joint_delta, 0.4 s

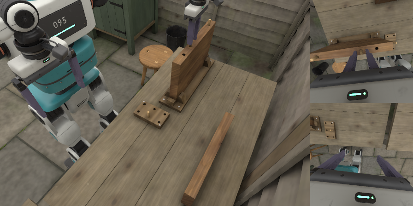R joints 117 46 -83 124 -59 100 -97, 310 -160 1124, 0 0 -100, 0 -100 0, 128. L joints 100 77 -86 102 95 -102 30, 414 430 1038, 1 0 -100, 8 -100 0, 34. Torso joints 389. Base. Camera 762 -316 1596, -37 50 -78, 80 60 0

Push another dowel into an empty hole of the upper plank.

L506471513504514477541500 B500500500
